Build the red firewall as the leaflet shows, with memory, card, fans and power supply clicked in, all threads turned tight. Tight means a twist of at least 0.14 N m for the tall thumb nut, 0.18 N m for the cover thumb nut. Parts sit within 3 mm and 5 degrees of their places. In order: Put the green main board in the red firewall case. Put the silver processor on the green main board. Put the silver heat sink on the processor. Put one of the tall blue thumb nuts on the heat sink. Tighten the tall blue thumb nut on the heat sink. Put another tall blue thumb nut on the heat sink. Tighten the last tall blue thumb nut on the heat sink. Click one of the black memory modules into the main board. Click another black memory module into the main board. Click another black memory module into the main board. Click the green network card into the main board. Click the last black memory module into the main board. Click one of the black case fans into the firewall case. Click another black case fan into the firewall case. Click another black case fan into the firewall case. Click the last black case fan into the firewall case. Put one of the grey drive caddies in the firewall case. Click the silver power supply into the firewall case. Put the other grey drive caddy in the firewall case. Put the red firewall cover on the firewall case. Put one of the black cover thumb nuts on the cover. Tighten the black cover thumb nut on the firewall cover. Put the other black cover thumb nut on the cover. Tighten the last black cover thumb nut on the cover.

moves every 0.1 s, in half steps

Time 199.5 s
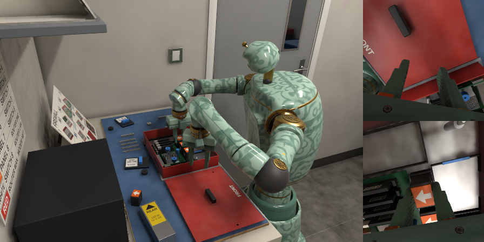C527 R498664516501600499593499537027e514624585 L515645445500600501405500530044e560614393

R502524502
Re502526498
hold
R502516500
R502508500
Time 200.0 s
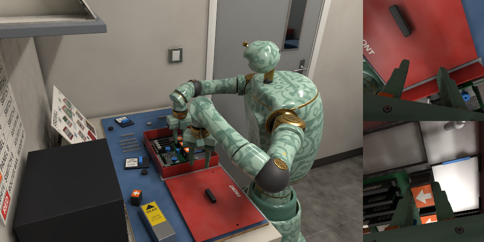C527 R498665516501600499593500537027e514625585 L516645445500600501405500530044e560614393

R502502500
R502498502
hold
hold
hold
R500496500
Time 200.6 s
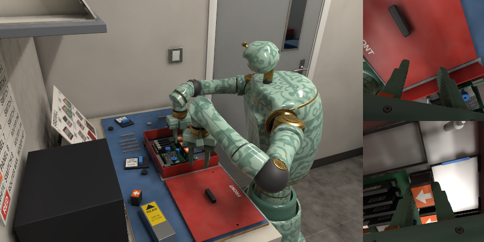C527 R498664516501600499593499537027e514625585 L515645445500600501405500530044e560614393

hold
R502496500
R502498500
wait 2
R502492500
R502484500
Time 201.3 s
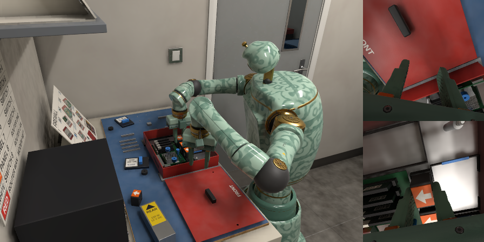C527 R498664516501600499593499537027e514624585 L515645445500600501405500530044e560614393

R500480500
R500482500
R502488500
hold
hold
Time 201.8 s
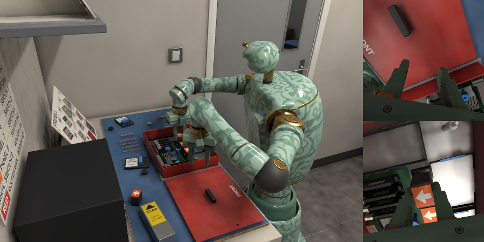C527 R498660516501600499593499537027e514621584 L515645445500600501405500530044e560614393

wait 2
R500502502
R500506502
R500510500
R502514500
R502516500
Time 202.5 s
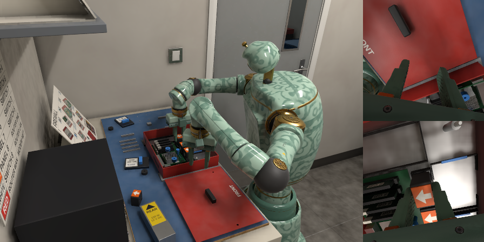C527 R498662516501600499593499537027e514623585 L515645445500600501405500530044e560614393

R502516500
R502514500
R500514502
R500520502
R500526502500500498500
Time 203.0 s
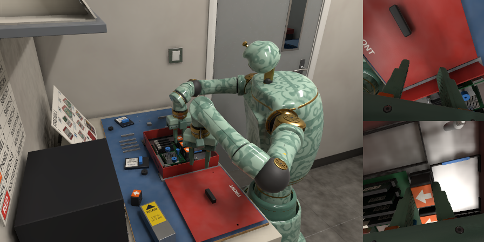C527 R498665516501600499593500537027e514625585 L516645445500600501405500530044e560614393

R500528502498500496500
R500528502496500496500
R500526500502500500500
R502526500508500502500
R502526502504500504500
